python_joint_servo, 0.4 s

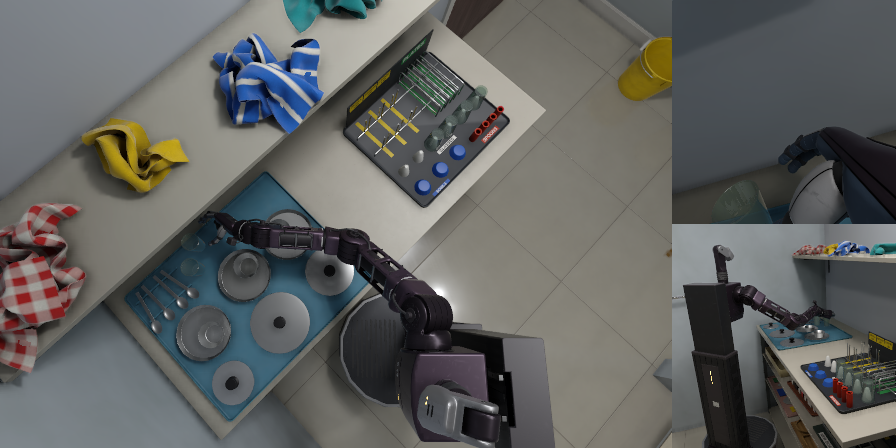R joints 34 39 -16 68 16 -34 99, 674 -409 108, 79 34 -50, 40 -92 0, 62, tips 12 2 105, 20 76 105, 5 77 105, -8 33 56, -18 32 50. Torso joints 714. Base. Camera 281 -178 1290, 0 -21 -98, -100 0 0
arm.servo_j([0.590, 0.687, -0.277, 1.190, 0.280, -0.598, 1.720])
arm.gripper.move(0.062)
arm.move_thumb(0.012, 0.002, 0.105)
arm.move_index(0.020, 0.076, 0.105)
arm.move_middle(0.005, 0.077, 0.105)
arm.move_ring(-0.008, 0.033, 0.056)
arm.move_little(-0.018, 0.032, 0.050)
torso.move(0.714)
base.move(0.000, 0.000, 0.000)

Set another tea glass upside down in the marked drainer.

arm.servo_j([0.701, 0.548, -0.314, 0.853, 0.220, -0.381, 1.670])
arm.move_thumb(0.012, 0.001, 0.105)
arm.move_little(-0.018, 0.033, 0.050)
